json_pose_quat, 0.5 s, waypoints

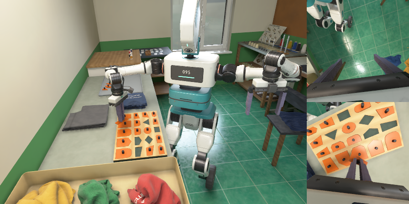R 448 -306 890, -1 0 -100, 100 0 -1, 13. L 320 430 1015, 0 0 -100, -35 94 0, 128. Base. Camera 1298 320 1529, -80 -39 -46, -41 91 -4
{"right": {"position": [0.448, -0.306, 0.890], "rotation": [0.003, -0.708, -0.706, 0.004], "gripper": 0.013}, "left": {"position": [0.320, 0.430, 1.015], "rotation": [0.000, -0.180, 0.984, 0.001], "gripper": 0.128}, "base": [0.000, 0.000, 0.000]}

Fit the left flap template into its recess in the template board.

{"right": {"position": [0.537, -0.188, 0.873], "rotation": [0.002, -0.491, -0.871, 0.000], "gripper": 0.007}}
